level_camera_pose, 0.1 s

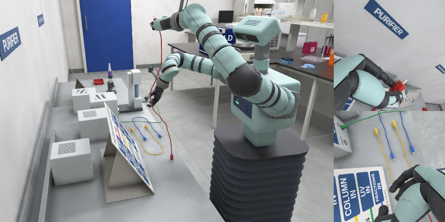R -97 470 1187, -69 53 -49, 20 79 57, 16, tips 14 19 91, 14 59 91, 5 36 62. L -39 83 1067, -22 5 97, 91 -34 23, 2, tips 14 -29 104, 13 -50 105, 6 -38 54. Base. Camera 1582, 0 39 92, 100 -1 0
R476618547431553451520579557016t500500500i500500500m500500500 L490521517478505597591466523002t500500500i500500500m500500500 B500500500

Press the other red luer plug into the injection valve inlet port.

L492528511478509597591466524000t501490497i502511496m500500499
